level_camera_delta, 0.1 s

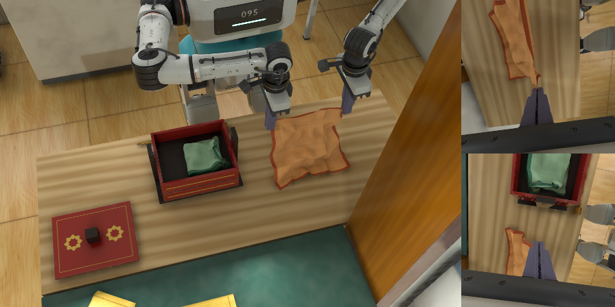R 116 1070 802, 0 100 0, -25 0 97, 2. L 339 1068 859, 8 100 1, -25 1 97, 1. Base. Camera 1227, 0 84 55, 100 -1 0

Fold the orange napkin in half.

R490518540501500500498 L490517540501500500499 B500500500
